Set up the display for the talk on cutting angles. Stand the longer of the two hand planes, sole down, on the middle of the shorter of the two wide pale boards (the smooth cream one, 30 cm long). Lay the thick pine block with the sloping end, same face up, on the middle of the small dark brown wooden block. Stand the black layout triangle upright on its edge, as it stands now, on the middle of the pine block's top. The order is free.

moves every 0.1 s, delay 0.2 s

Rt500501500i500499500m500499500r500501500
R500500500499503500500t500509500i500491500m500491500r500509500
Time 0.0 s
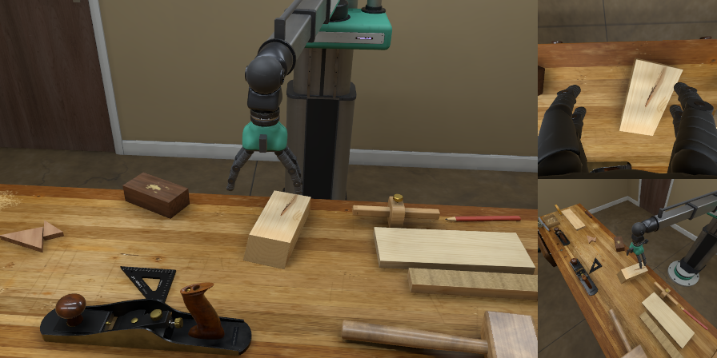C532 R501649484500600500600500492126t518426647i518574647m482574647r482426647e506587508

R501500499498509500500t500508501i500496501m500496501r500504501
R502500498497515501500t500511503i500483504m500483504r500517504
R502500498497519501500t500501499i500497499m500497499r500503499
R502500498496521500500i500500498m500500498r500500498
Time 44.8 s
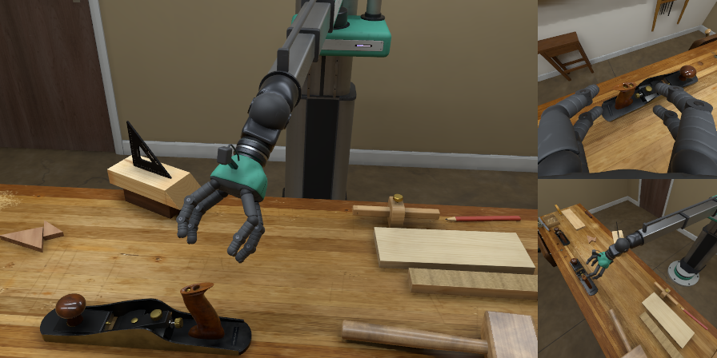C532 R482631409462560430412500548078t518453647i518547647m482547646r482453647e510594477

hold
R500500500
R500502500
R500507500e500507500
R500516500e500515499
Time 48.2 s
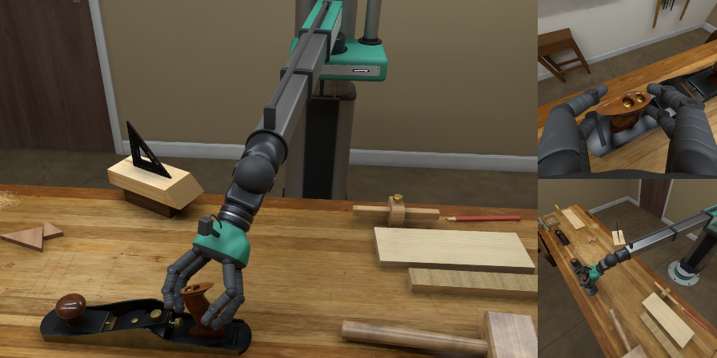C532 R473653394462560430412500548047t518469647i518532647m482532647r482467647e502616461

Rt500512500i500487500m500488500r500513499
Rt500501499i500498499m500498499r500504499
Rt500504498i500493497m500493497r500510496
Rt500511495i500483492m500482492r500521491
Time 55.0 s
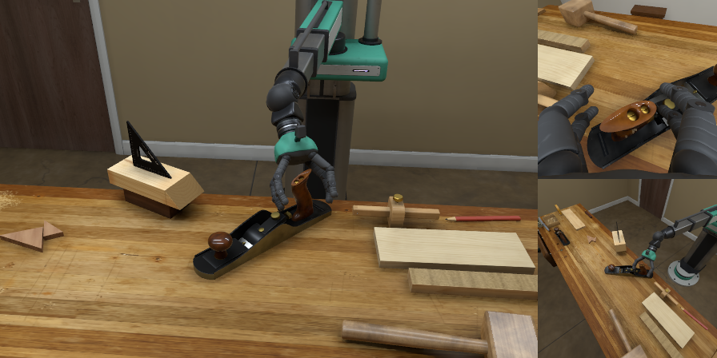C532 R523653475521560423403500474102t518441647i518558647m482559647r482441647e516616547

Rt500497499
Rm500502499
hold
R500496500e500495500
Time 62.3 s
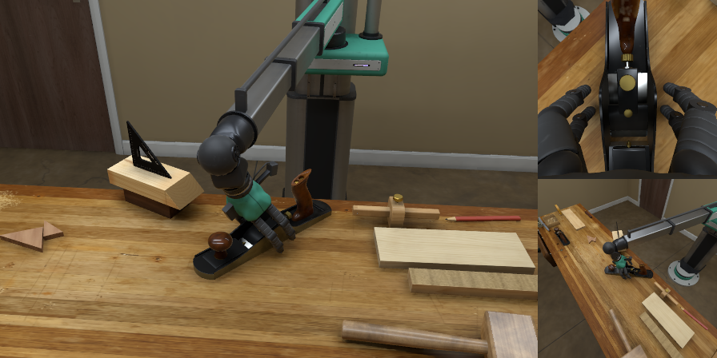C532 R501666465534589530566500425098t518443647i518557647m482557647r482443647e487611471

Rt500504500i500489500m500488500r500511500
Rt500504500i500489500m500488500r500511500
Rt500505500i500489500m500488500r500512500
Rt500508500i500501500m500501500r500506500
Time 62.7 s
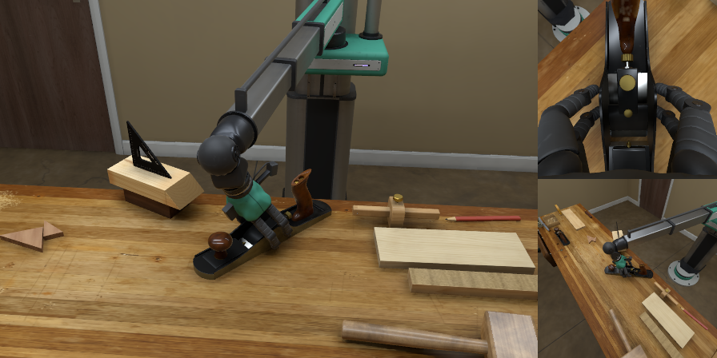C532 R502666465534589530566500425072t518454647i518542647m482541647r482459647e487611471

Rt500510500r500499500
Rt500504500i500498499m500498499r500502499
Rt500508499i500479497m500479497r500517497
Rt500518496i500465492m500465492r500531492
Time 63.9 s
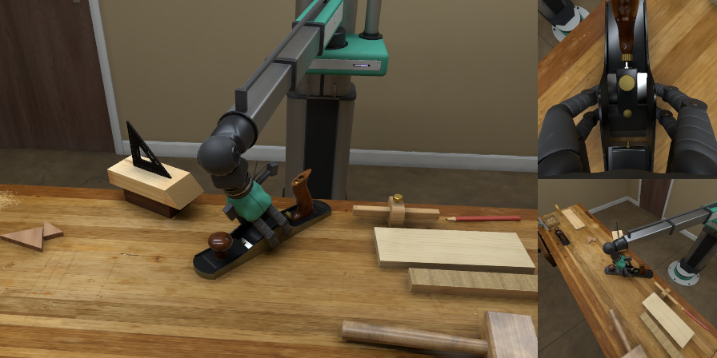C532 R502666465534589530566500425062t518461646i518539647m482539646r482461647e487610471

R500464502e494477494
R499467500e495478494
R499474500e498480497
R500482501
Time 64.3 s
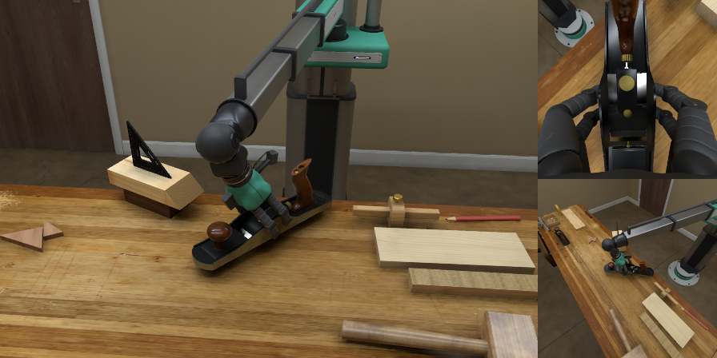C532 R501658465535588531566500425062t518461646i518539647m482539646r482461647e487603470

Re502499502
Re500506500
Re500508500
Re500507500
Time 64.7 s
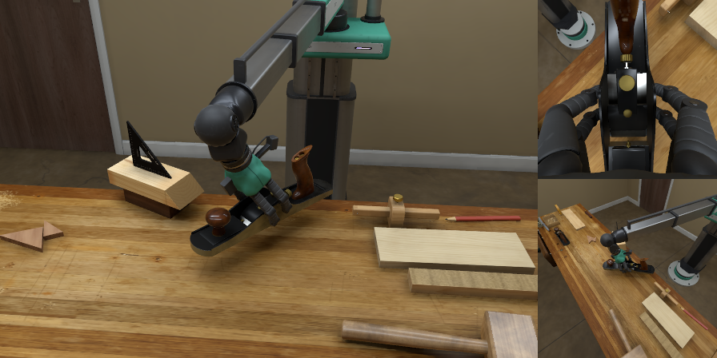C532 R501651465534589530566500425062t518461646i518539647m482539647r482461647e487596471

Re500506500
Re500506500
Re500506500
R502497500500502500500e501506500
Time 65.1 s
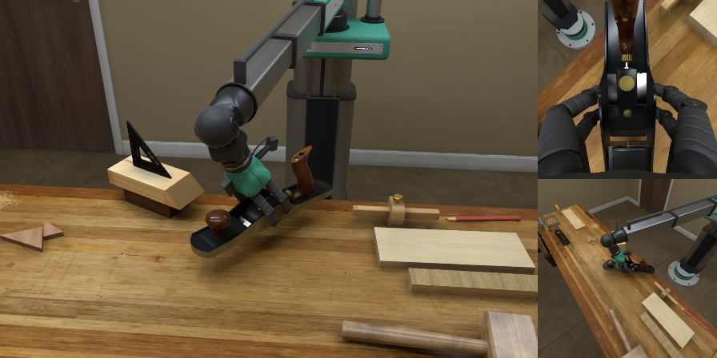C532 R501651465534589530566500425062t518461646i518539647m482539647r482461647e487596471

R506498497500505500500e503506500
R511497494500509500500
R515497491500512500500e508506500
R518497490500515500500
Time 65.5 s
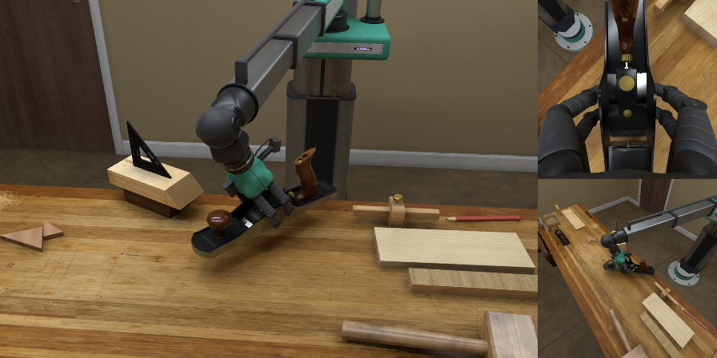C532 R504652463536589528560500420062t518461646i518539647m482539647r482461647e489596470

R521498487499517500500e513506501
R523497487499518500500e515506501
R524497487500518500500e516506502
R527497488500518500500e521506503
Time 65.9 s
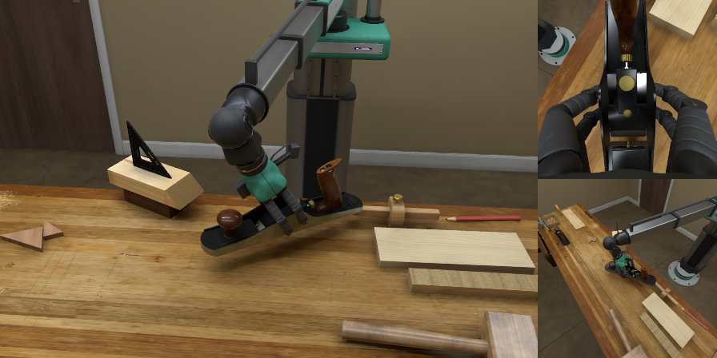C532 R514652457541589518539501408062t518461646i518539647m482539647r482461647e494596471

R533497488499518500500e527506504
R541496490499517500500e535505506
R547496493499515500500e542505506
R551497496499512499500e546506506
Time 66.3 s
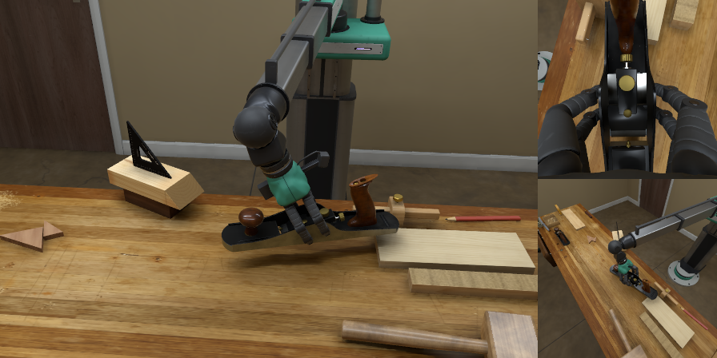C532 R529652451544589506512501401062t518461646i518539647m482539647r482461647e507596472

R552497499500508499500
R552497502500505500500
R552497505499503500500e549505507
R551497506499502500500
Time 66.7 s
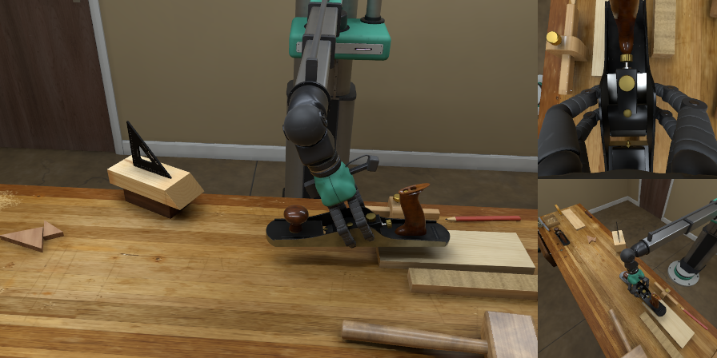C532 R549652449545589501499501400062t518461646i518539647m482539647r482461647e522596474

R551497506e547505506
R551496506500501499500
R551496506e546506505
R545497505500501500500e542506504
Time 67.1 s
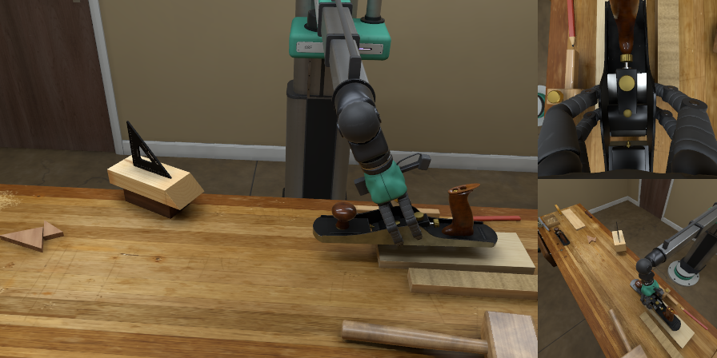C532 R573652451545589499496501400062t518461646i518539647m482539647r482461647e543596477

R538497505500501500500e536506504
R527497504499501500500e526505504
R517496503
R508497502e508506501
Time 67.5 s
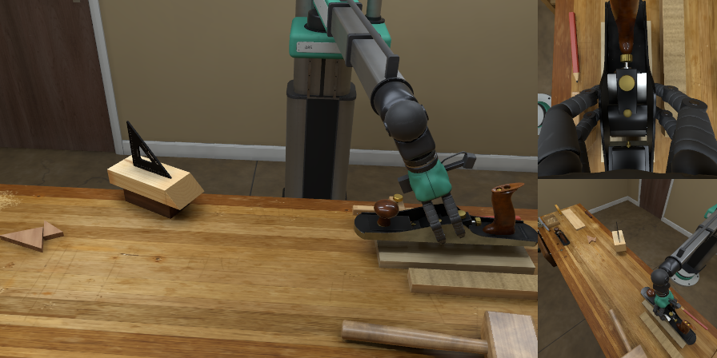C532 R593652453545589498495501400062t518461646i518539647m482539647r482461647e565596479

R501497502
Re499506500
Re499506500
Re499506500
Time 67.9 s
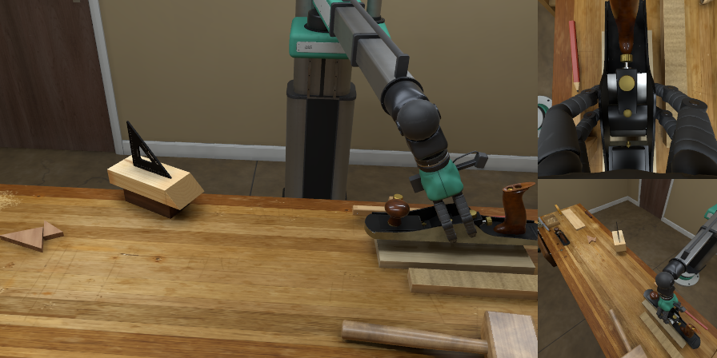C532 R596652453545589498494500400062t518461646i518539647m482539647r482461647e567596480

Re499506500
Re499506500
R499497502e501506500
R499498502e500507500
R499504502e497509500
R498512502e497516500
R498518502e498520500
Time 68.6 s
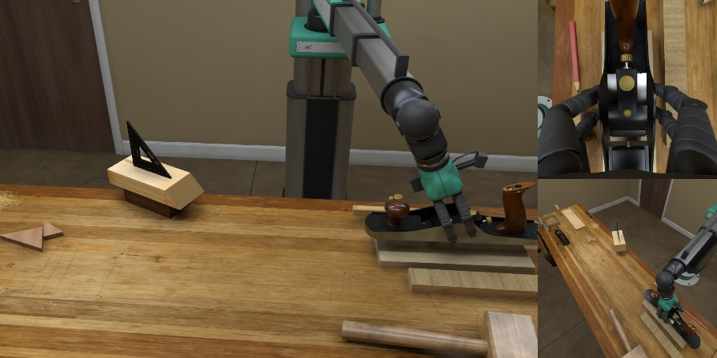C532 R596652453545589498495500400062t518461646i518539647m482539646r482461647e567597480

R498518502e498521500
R498513502e496521500
R498505502e500514500
Re500507500
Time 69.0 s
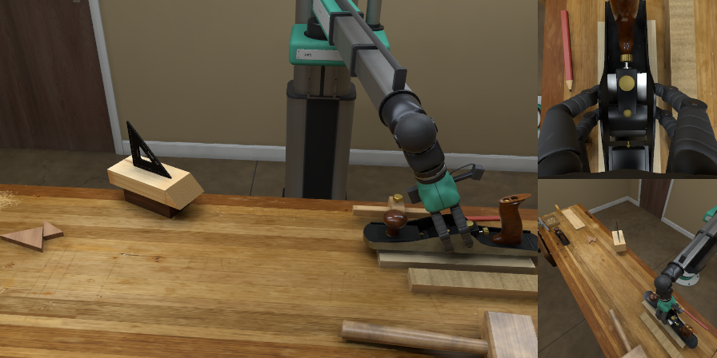C532 R596660453545589498495500400062t518461646i518539647m482539647r482461647e567606480

R499499501e501505500
Re501506500
Re500506500
Re500506500
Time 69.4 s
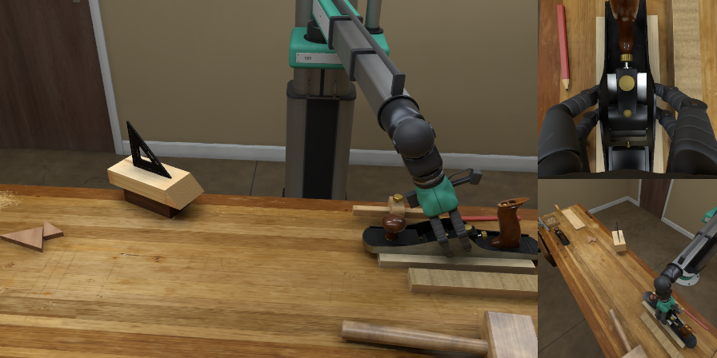C532 R596661453545589498495500400062t518461646i518539647m482539646r482461647e567606480

Re500506500
R498493501
Re500500500
Re500503500
Re500506500
Re500506500
Re500506500
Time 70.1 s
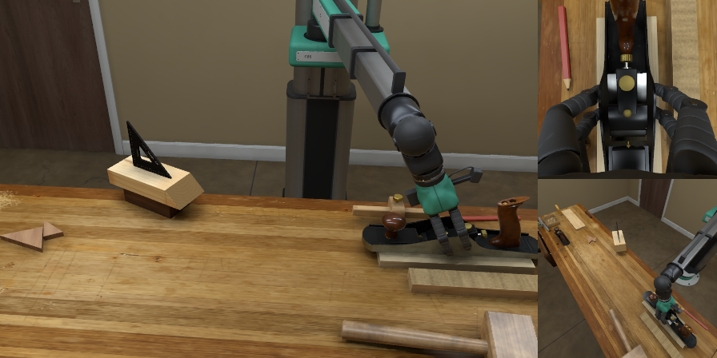C532 R596660453545590498495500400062t518461646i518539647m482539647r482461647e567605480

Re500506500
R500503502t500522495i500465490m500465490r500535490e500506500
Rt500510498i500484497m500484497r500516497
Rt500499500i500501500m500501500r500499500
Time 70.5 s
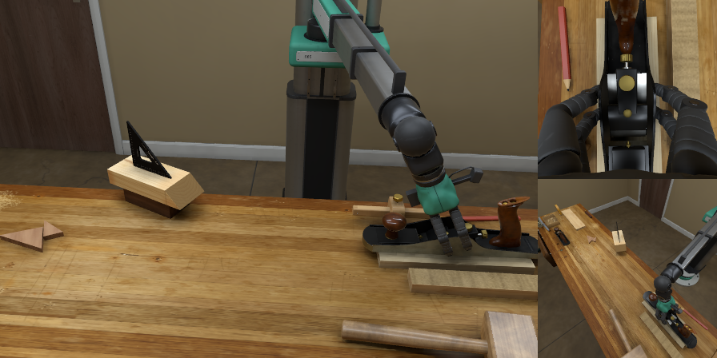C532 R596661453545589498495500400062t518461646i518539647m482539647r482461647e567605480

Rt500498500i500502500m500501500r500498500
Rt500497500i500502500m500502500r500497500
Rt500496500i500503500m500503500r500496500
Rt500491500i500508500m500508500r500491500
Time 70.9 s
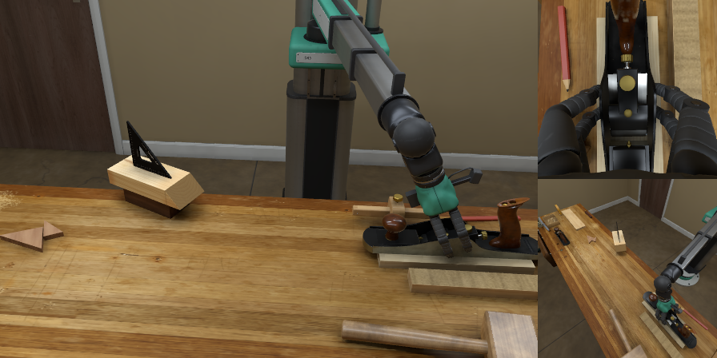C532 R596661453545589498494500400068t518459646i518542647m482542647r482459647e567606480

Rt500484500i500517500m500517500r500484500
Rt500480501i500522500m500522500r500478500
Rt500483501i500518500m500518500r500481500
Rt500490500
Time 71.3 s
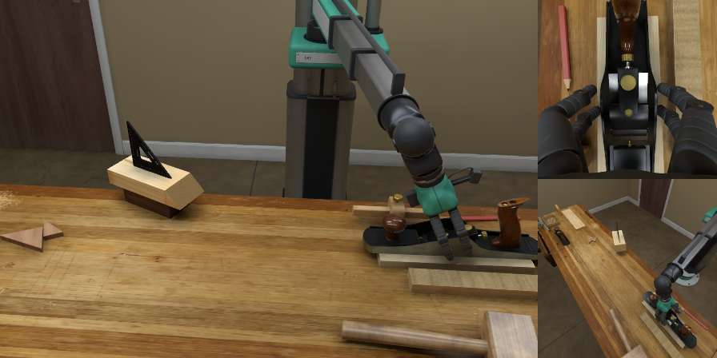C532 R596661454545589498495500400100t518442647i518558647m482558647r482443647e567606480

Rt500495499
hold
hold
Rt501500500
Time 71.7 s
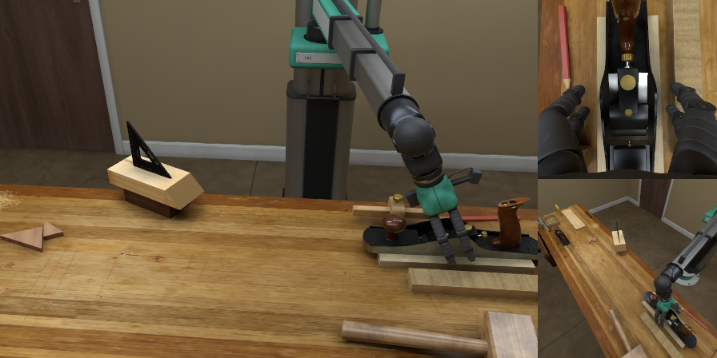C532 R596661454545589498495500400121t518432647i518568647m482568647r482432647e567606480

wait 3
R500498500
R500493500e500493500
R500486500e500486500
R500479500e499481500
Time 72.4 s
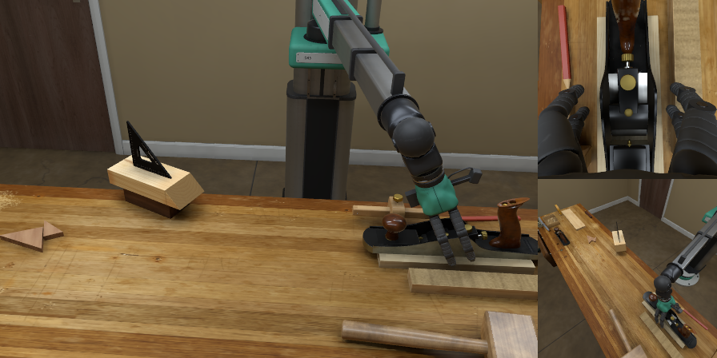C532 R596660454545589498495500400121t519432647i518568647m482568647r482432647e567605480

R500474500e498478500
R500472500e497478500
R500473500e498478500
R500473500e499478500
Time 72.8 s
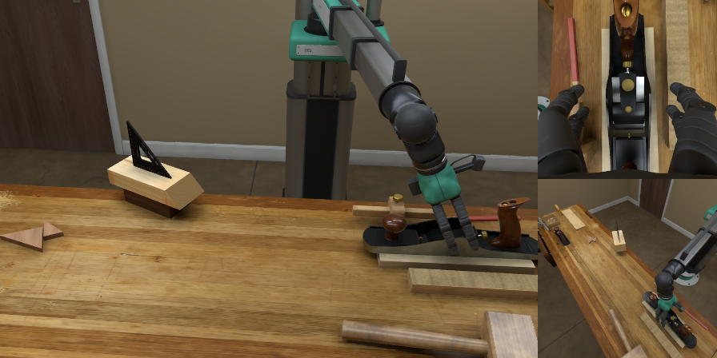C532 R596651454546589498495500400121t519432647i518568647m482568647r482432647e566595480

R500474500e500479500
R500474500e499478500
R500473500e499479500
R500474500e500479500
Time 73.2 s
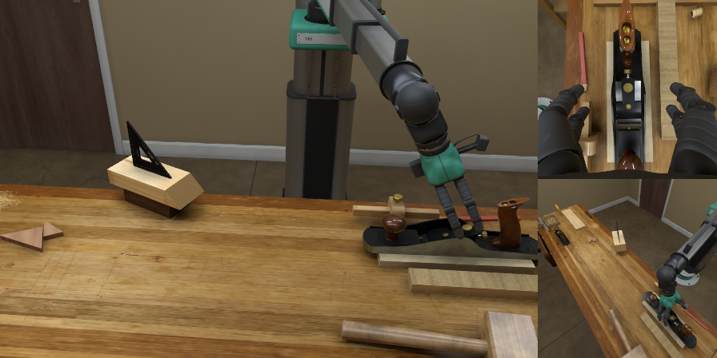C532 R596641454546589498495500400121t519432647i518568647m482568647r482432647e566585480

R500474500e500478500
R501474500e500479500
R500475500e500479500
R500478500e502478500
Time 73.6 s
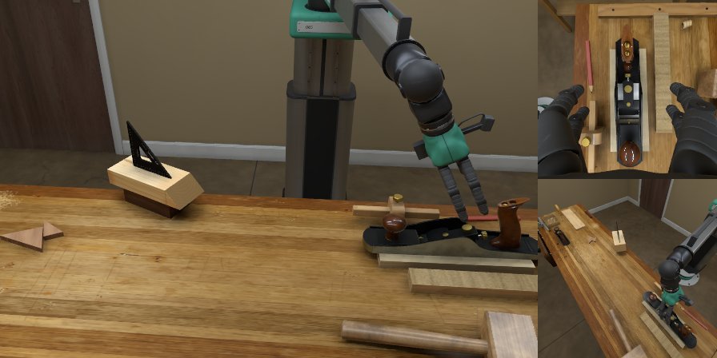C532 R596631454546589498495500400121t519432647i518568647m482568647r482432647e566575480

R500485500e503483500
R500493500e501493500
hold
hold
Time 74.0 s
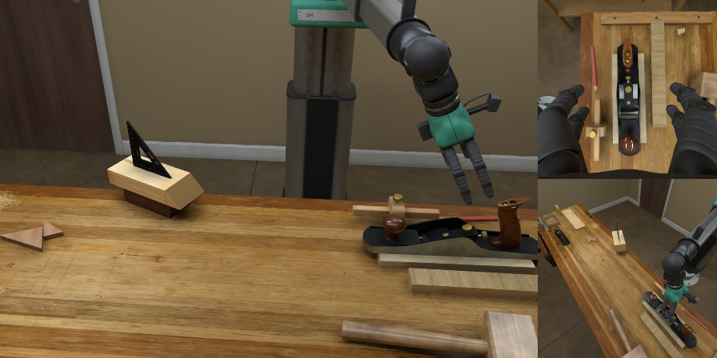C532 R596623454545589498495500400121t519432647i518568647m482568647r482432647e567568480

hold
hold
hold
hold
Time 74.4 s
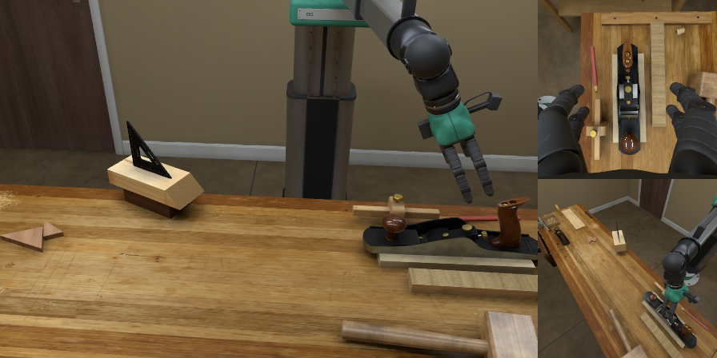C532 R596623454545589498495500400121t519432647i518568647m482568647r482432647e567568480

hold
hold
hold
hold
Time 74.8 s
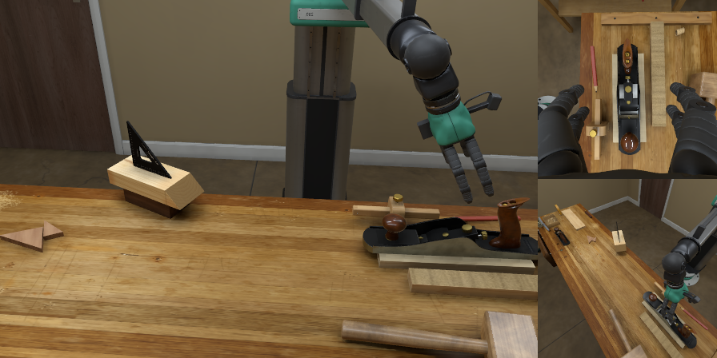C532 R596623454545589498495500400121t519432647i518568647m482568647r482432647e567568480

done
